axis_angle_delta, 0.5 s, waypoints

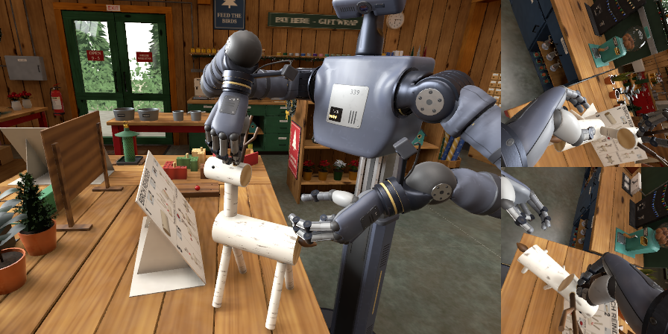R 510 32 370, -23 -29 -93, 76 55 -36, 2, tips 14 34 125, 20 51 124, 4 52 125, -13 49 122, -28 50 109. L 462 197 305, 30 -94 -16, -77 -34 54, 38, tips 15 -21 124, 24 -74 125, 6 -74 125, -10 -40 66, -22 -40 60. Base. Camera 832 552 562, -54 -77 -33, -82 56 2

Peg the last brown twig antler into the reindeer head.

right position: 0.2 0.1 0.4; rotation: 0.41 -0.91 0.00 0.5; gripper: 0.0; thumb: 0.2 1.4 -0.4; index: 0.0 -0.3 -0.1; middle: 0.1 -0.4 -0.2; ring: 0.0 0.0 0.0; little: 0.0 0.1 0.0
left position: 0.1 0.0 0.0; gripper: 3.8; thumb: 0.0 0.0 0.0; index: 0.0 0.0 0.0; middle: 0.0 0.0 0.0; ring: 0.0 0.0 0.0; little: 0.1 0.0 -0.1
base: 0.0 0.0 0.0
